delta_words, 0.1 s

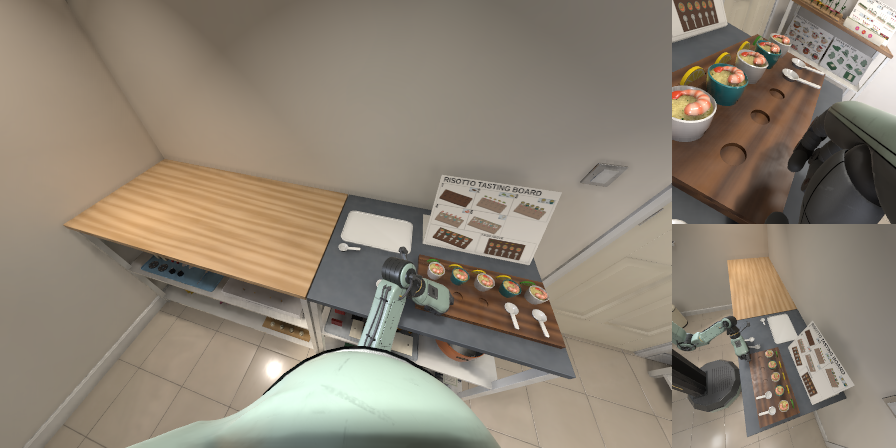R 305 737 328, 8 99 15, 96 -3 -28, 28, tips 22 23 129, 22 90 130, 8 52 89, -13 48 80. Base. Camera 787, 0 73 68, 100 0 0

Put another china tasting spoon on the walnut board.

R left 50 down 4 away 22 ccw 5 tipleft 1 close 1i500499500m500500500r500500500 B500500500
